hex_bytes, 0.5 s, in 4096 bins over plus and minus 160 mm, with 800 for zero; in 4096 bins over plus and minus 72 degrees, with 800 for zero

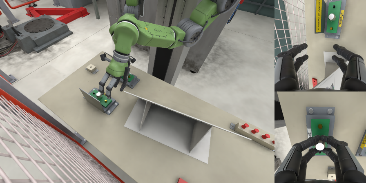R -80 577 566, 0 100 0, -53 0 -85, 0, tips 19 -6 145, 18 7 145, -18 6 145, -18 -6 145. L -102 455 327, -29 90 -32, 49 43 76, 70, tips 18 43 146, 18 -43 146, -18 -43 146, -18 43 146. Base. Camera 643, 1 82 58, 100 -1 0

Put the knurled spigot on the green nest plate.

7FF8048048017FF849D7A80278181780088B81D80089181D80077181C800800800800800800721800800800800800800800800800800800800800800800
